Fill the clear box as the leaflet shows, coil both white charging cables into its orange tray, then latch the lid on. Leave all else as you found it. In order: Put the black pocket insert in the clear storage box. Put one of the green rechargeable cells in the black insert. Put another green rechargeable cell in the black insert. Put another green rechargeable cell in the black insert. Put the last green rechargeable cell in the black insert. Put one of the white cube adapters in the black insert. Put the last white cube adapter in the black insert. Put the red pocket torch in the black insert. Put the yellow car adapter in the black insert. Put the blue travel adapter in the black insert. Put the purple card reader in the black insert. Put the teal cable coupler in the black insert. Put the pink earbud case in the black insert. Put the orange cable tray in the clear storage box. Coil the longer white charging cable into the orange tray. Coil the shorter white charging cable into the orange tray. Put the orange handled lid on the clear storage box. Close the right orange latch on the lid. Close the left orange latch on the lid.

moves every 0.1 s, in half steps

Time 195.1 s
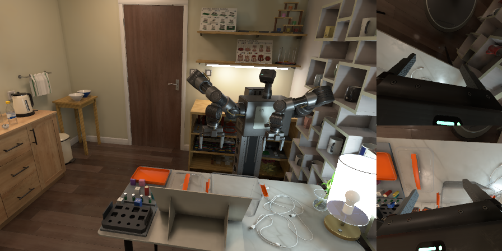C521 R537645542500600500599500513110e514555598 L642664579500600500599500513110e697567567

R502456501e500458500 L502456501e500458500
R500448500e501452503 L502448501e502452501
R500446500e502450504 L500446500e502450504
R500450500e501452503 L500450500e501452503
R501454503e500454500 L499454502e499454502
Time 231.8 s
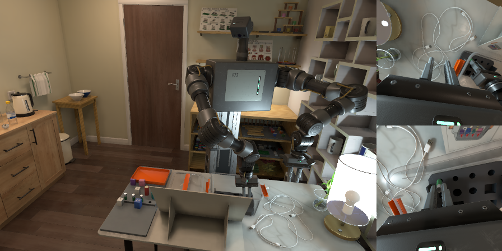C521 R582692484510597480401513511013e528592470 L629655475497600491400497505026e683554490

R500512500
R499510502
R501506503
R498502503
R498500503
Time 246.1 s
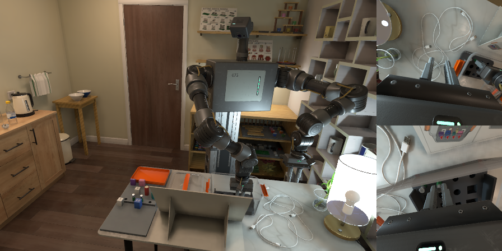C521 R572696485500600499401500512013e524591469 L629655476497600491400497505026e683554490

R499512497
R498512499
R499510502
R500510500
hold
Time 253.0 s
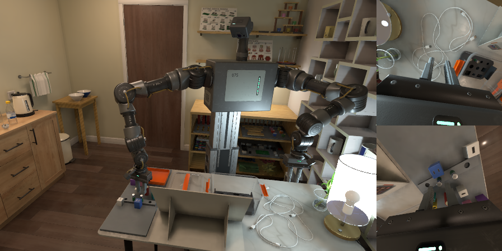C521 R443691492500600500408500539028e424564513 L629655475497600491400497505026e683554490

R502540501
R501534498
R500522500
R500512500
hold
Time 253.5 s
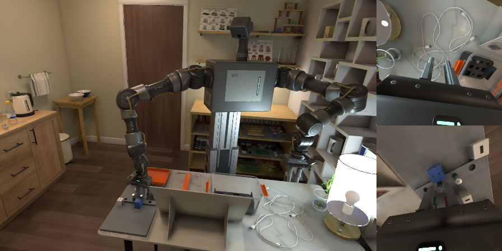C521 R443697492500600500408500539028e428569509 L629655475497600491400497505026e683554490

hold
hold
hold
R500500500500500500472
hold
hold
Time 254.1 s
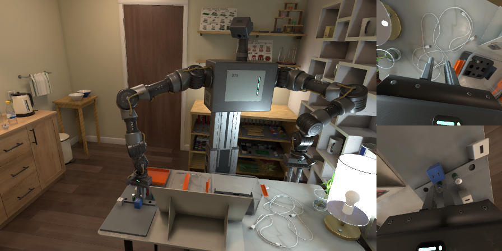C521 R443697492500600500408500539014e428569509 L629655475497600491400497505026e683554490

hold
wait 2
R500484500
R503460499
R510432499
R524408502500498500500
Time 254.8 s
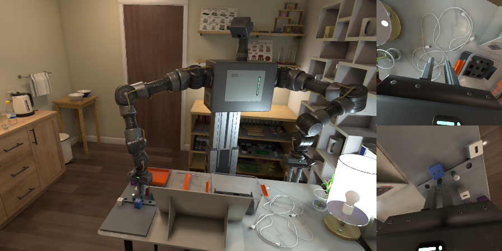C521 R444690492500600500408500539013e425564512 L629655475497600491400497505026e683554490

R544400504
R565408503500496500500
R584428502500494500500
R600448502503492499500
R612466501503492499500
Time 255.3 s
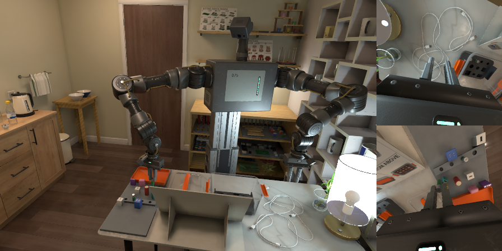C521 R461669493500600499406500535013e422557516 L629655476497600491400497505026e683554490

R615478501500492500500
R618484503500492500500
R618486503500492500500e570530397
R618486503500492500500
R615486501502492501500
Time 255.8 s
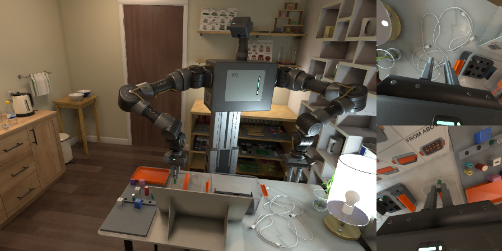C521 R491665493500600499404500529013e437564493 L629654475497600491400497505026e683554490

R617490500502492501500
R617492497500492500500
R618492498500492500500e637520408
R615494496500492500500e641512421
R616496494500492500500e643506434
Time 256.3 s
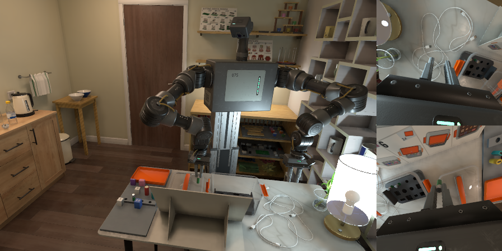C521 R520663492500600500402500522013e469571468 L629655475497600491400497505026e683554490

R617498493500492500500e646494445
R614504493500492500500e643492459
R615514492497492501500e636506476
R606534491493492501500e625526495
R594558489486494501500
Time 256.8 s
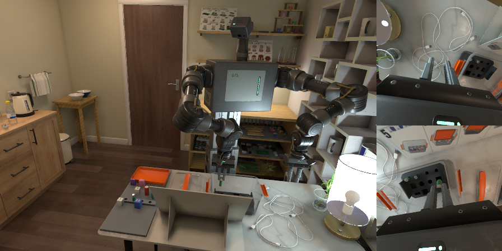C521 R549666490499600498401499515013e504572459 L629655475497600491400497505026e683554490

R570582489478496502500
R546598492476496502500
R525594493477498501500
R507574495481498501500e515566534
R498546496487500499500
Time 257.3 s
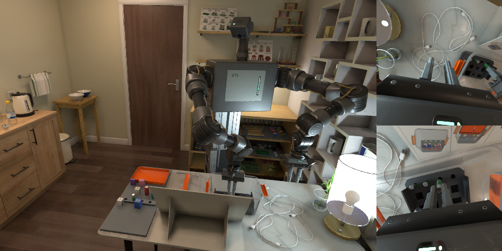C521 R561687488497598480401500512013e521589467 L629655475497600491400497505026e683554490

R497524498
hold
hold
hold
R499502502
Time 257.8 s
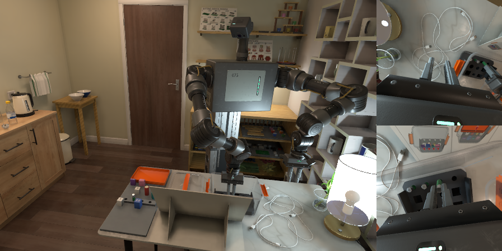C521 R560690487497597478401500512013e520592469 L629655475497600491400497505026e683554490

R499508502
R500512500500498500500
R500512500
R500510500
R500510500
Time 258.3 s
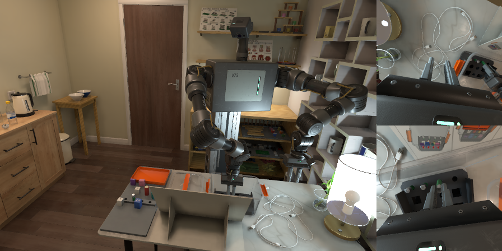C521 R560693488498597478401500511013e520594469 L629655475497600491400497505026e683554490

R502508501
R500506504
hold
R502500505
R501500503504500500500
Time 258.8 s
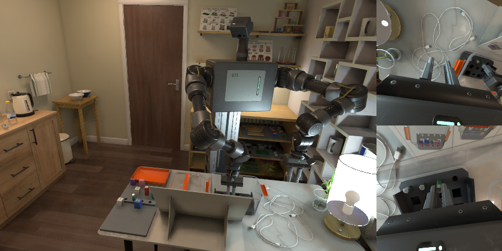C521 R561694488498597478401500512013e520595470 L629655475497600491400497505026e683554490

R500500500513500501500
R498502495520500497500
R499502493521500496500
R500502491518500496500
R499502493515500497500
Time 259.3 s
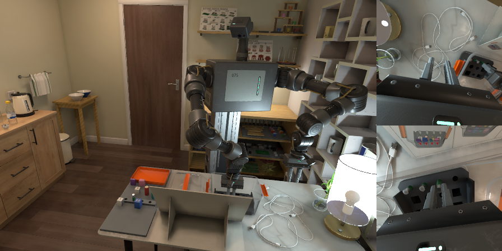C521 R560694487499600492401500511013e515592468 L629655475497600491400497505026e683554490

R499506493513500498500
R500508496510500499500
R501510498507500499500
R498510499
R498512499
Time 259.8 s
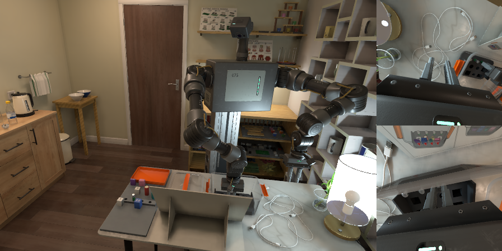C521 R560697486500600500401500511013e512592468 L629655475497600491400497505026e683554490

R500512500
R500510500
hold
hold
R500500500500500500510
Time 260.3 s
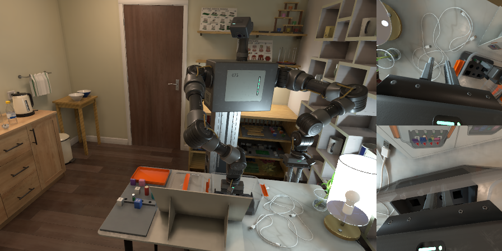C521 R560698486500600500401500512013e512594469 L629655476497600491400497505026e683554490

R500500500500500500506
hold
hold
hold
R499484502
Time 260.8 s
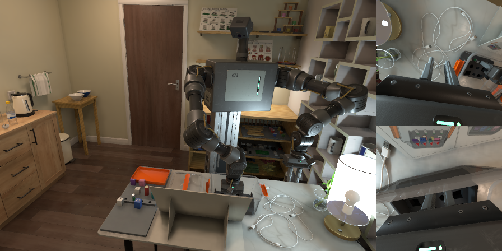C521 R560698486500600500401500512019e512594469 L629655475497600491400497505026e683554490

R497458501
R488428500
R474406501500502500500e474438469
R450406504500504500500e455432470
R424418505502506501505
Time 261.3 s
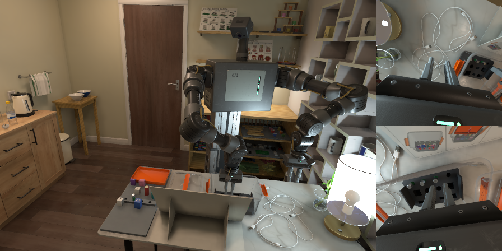C521 R555681486501600499401501513019e506582463 L629655475496600491400497505026e683554490

R402442507502508501500
R389466506502510501500
R381486506502510501500
R380496508500510500500
R382498509500510500500
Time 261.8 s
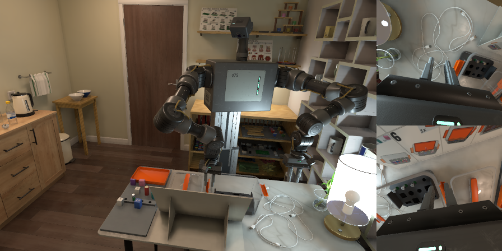C521 R528672488500600500402500521024e478575466 L629655475497600491400497505026e683554490

R382500509500510500500e373476554
R381500506500510500500
R381500506500510500500
R380500508502510501500
R381500506500510500500
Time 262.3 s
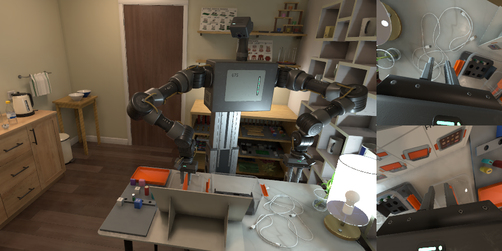C521 R498672490500600500404500529024e446568484 L629655475497600491400497505026e683554490

R381500506500510500500
R382498509500510500500
R383498507500510500500
R381500506499510502500
R382500505499510502500
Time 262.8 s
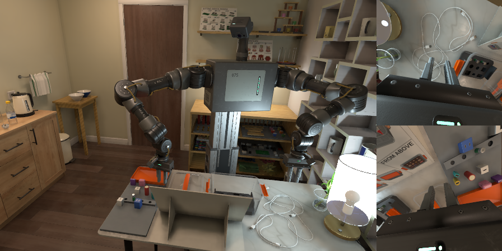C521 R468672492500600500407500537024e426559508 L629655476497600491400497505026e683554490

R382500505500510500500
R384504506500510500500
R385514508500510500500
R399538507498508499500
R419568505500506500500
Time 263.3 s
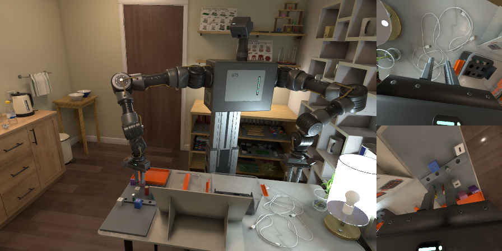C521 R439676494500600500411500545024e419555523 L629654476497600491400497505026e683554490

R448578503499504502500
R476566498
R494542499
R502520501
R501506503
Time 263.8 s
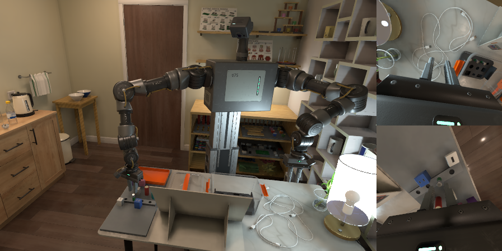C521 R432690494500600500412500547024e423562516 L629655475497600491400497505026e683554490

hold
hold
hold
R500502500500506500500
R502506501500512500500
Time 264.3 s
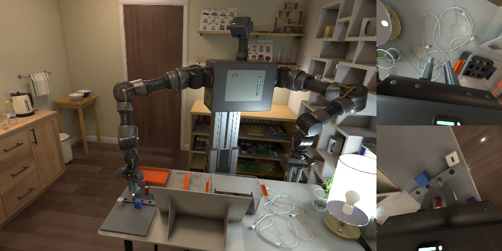C521 R432690494500600500412500548024e423562516 L629655475497600491400497505026e683554490

R502508501500516500500
R502510501500516500500
R501510498500516500500
R501512498500516500500
R500520500
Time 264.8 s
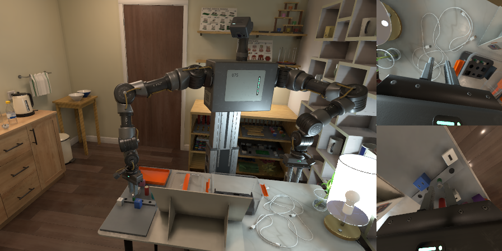C521 R432693494500600500420500560024e424565515 L629655475497600491400497505026e683554490

R500528500500506500500
R500522500
R500510500
R500502500
hold
hold
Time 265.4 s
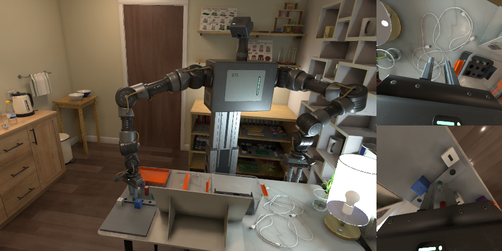C521 R432697494500600500421500562024e426568513 L629655475497600491400497505026e683554490

hold
R500500500500500500476
hold
hold
hold
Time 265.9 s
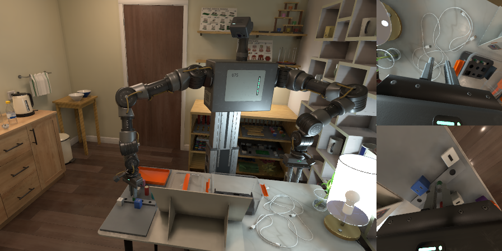C521 R432697494500600500421500562013e426568513 L629655475497600491400497505026e683554490

R502484501
R502460501
R513432501500498500500
R533414503500494500500
R562414501500492500500
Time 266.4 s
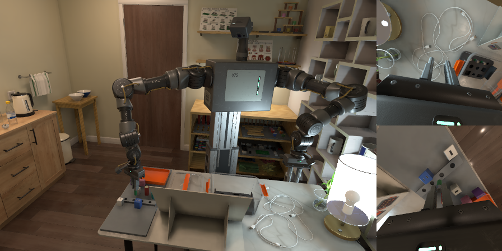C521 R436683494500600500420500560013e421560519 L629655475497600491400497505026e683554490

R587432501500488500500
R607454498501486498500
R614468498503484499500
R617474497503484499500
R617476500500484500500
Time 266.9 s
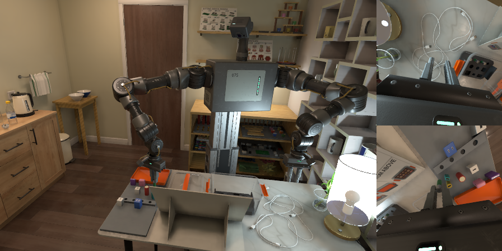C521 R463672493500600500413500549013e423559515 L629655475497600491400497505026e683554490

R616476502500484500500
R618474503500484500500e551528414
R617476500500484500500
R616476499500484500500
R617478500502484501500
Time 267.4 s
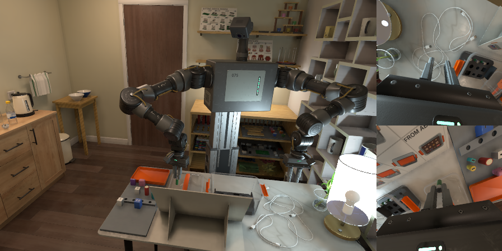C521 R493666493500600499407500536013e436566494 L629655475497600491400497505026e683554490

R618480498502484501500
R618484495500484500500e625522396
R618488495500484500500e636516407
R619490494500484500500e648502414
R619494494502486501500e654492424
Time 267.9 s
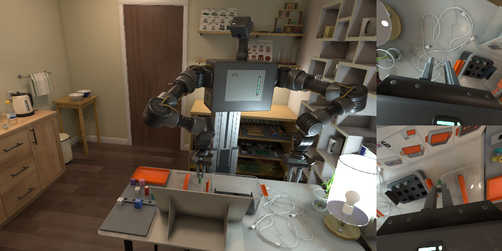C521 R523663492500600500403500523013e468571469 L629655475497600491400497505026e683554490

R620500492500484500500e650496442
R618506491499484502500e642504461
R606526491495486504500e646504474
R586556491491488508500e637524493
R555586492484492512500e615554512
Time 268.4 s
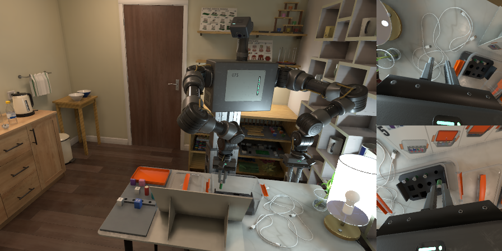C521 R549670490495600496401496511013e506572460 L629655475497600491400497505026e683554490

R525604493480498514500e589578530
R503600495480500514500
R495578497484500512500
R497548498491500508500
R498524499
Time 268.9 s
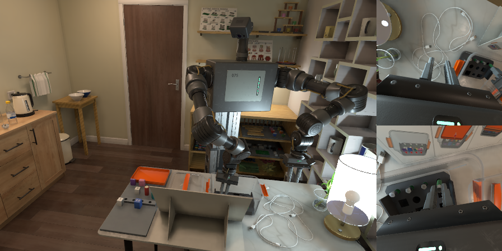C521 R550690488485597484402487512013e521588466 L629655475497600491400497505026e683554490

hold
hold
hold
hold
hold
R500502500498500499500
